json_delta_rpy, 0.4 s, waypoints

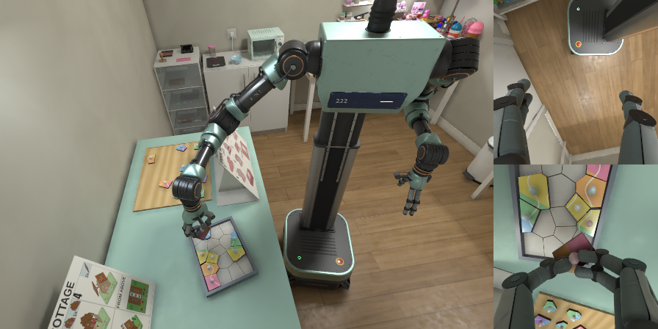R 417 -541 112, 0 0 -100, 68 -73 0, 5, tips 0 -14 130, 12 10 131, -12 5 129. L 173 243 85, 0 -3 -100, -100 7 0, 126, tips 0 75 145, 12 -74 147, -12 -74 147. Base. Camera 902 -264 930, -71 -13 -69, -13 99 -5

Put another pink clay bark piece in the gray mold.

{"right": {"position": {"x": 97.3, "y": 26.9, "z": -11.1}, "rotation": {"roll": 0.0, "pitch": 0.0, "yaw": 24.8}, "grip": 0.00, "thumb": {"thumb_x": 0.0, "thumb_y": 2.2, "thumb_z": -1.8}, "index": {"index_x": 0.0, "index_y": -5.9, "index_z": -3.0}, "middle": {"middle_x": 0.0, "middle_y": -0.1, "middle_z": 0.1}}, "left": {"position": {"x": -0.2, "y": -0.3, "z": 0.1}}, "base": {"forward": -0.3, "left": -0.2, "turn_left": 0.0}}
